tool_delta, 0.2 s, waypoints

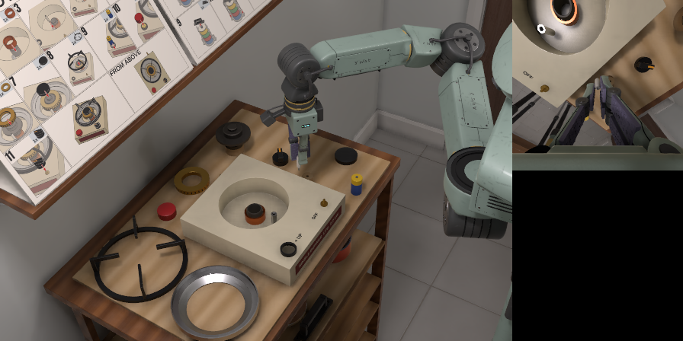R 32 1043 1133, 0 100 1, -23 -1 97, 8. Base. Camera 1172, -5 69 72, 100 7 0

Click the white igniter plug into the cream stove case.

R533462493500500500492 B500500500
